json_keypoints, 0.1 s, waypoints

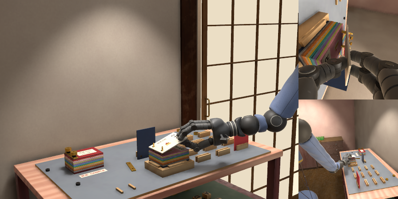R 485 -663 128, 96 22 -16, 13 17 98, 0, tips 0 -11 176, 15 10 178, -15 10 178. Base. Camera 377 673 552, 17 -97 -20, -99 -17 -2
{"arm": {"points": [369.6, -689.1, 147.7, 483.9, -664.8, 118.5, 486.4, -661.3, 138.0], "thumb": [0.0, -10.8, 175.8], "index": [15.2, 9.7, 177.7], "middle": [-15.2, 9.9, 177.7]}, "base": [0.0, 0.0, 0.000]}

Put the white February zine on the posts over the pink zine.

{"arm": {"points": [369.3, -688.9, 145.3, 483.7, -664.3, 116.7, 486.1, -661.0, 136.3], "thumb": [0.0, -11.8, 175.8], "index": [15.2, 10.7, 177.7], "middle": [-15.2, 10.9, 177.7]}, "base": [0.0, 0.1, 0.000]}
